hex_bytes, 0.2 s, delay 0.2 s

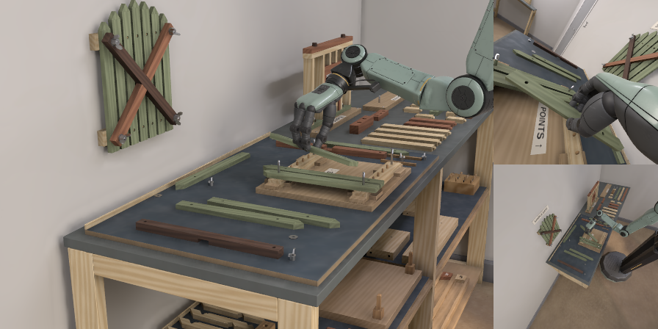R 157 475 1715, -19 97 -13, -78 -23 -58, 24, tips 20 35 148, 31 77 150, 8 77 149, -13 51 68. Base. Camera 580, -1 29 96, 100 2 0

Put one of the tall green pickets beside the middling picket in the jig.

91C8788677D887F62CEC4800800800800800800800800800800800800800800800
